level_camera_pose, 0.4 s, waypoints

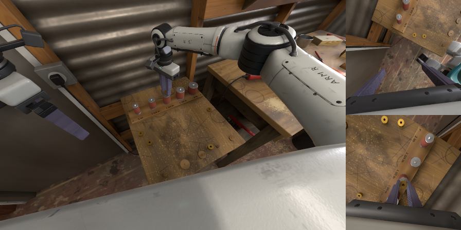R -35 425 448, 0 100 0, -74 0 67, 24. L -307 286 169, 0 100 0, 88 0 -47, 128. Base. Head -12 55. Camera 1276, 0 82 57, 100 0 0
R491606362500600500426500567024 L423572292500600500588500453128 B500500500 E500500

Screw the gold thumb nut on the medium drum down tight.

R491607362500600500506500600014 L423572292500600500589500454128 B499500500 E499500
